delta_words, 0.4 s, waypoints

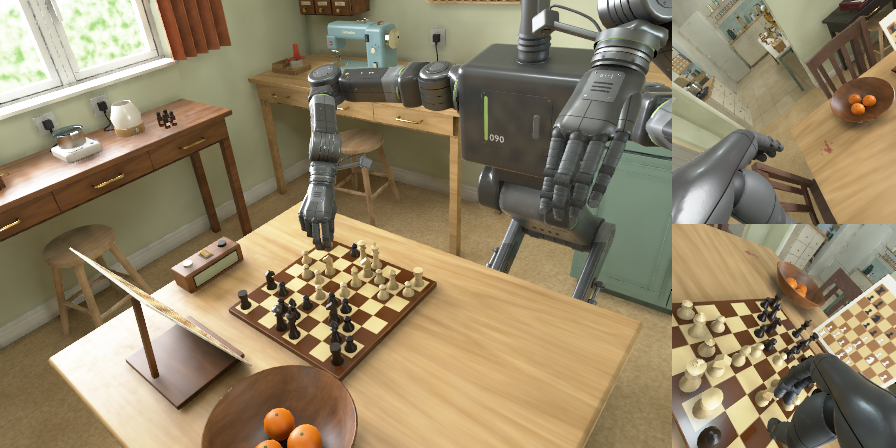R -97 660 985, -1 100 0, -28 -1 -96, 23, tips 15 28 125, 23 66 126, 6 66 126, -10 40 65, -22 40 58. L 254 316 543, 0 100 0, 67 0 75, 96, tips 15 12 123, 21 -106 124, 4 -106 125, -13 -107 122, -28 -104 102. Base. Camera 1496, -6 53 85, 99 12 0

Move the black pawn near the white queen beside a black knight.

R right 61 down 18 away 34 cw 5 open 1t500499500i500500500m500500500r500500501l501499502 L right 0 B500500500
